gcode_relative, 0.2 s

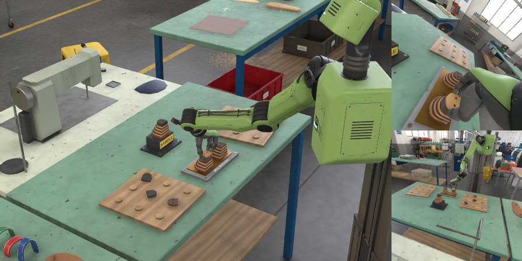R 385 -584 88, 0 -2 -100, -70 -71 2, 34, tips 14 19 124, 23 67 125, 7 70 125, -10 43 56. Base. Camera 540 1342 1283, -5 -87 -49, -100 6 -1

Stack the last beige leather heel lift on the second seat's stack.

G91 G1 X0.3 Y-0.1 Z-1.0 A0.2 B-0.2 C-0.3 S19.4
